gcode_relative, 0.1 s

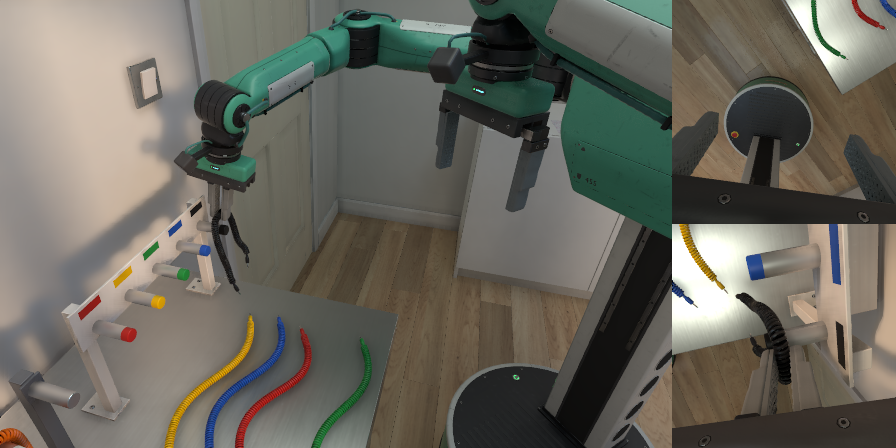R 722 -410 219, 12 -12 -98, 70 -69 17, 12. L 501 -10 421, 0 0 -100, 0 -100 0, 110. Camera 880 325 663, -41 -73 -55, -88 48 1

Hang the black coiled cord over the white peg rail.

T1 G91 G1 X3.0 Y-5.9 Z-3.1 A0.0 B0.0 C0.0 S0.1
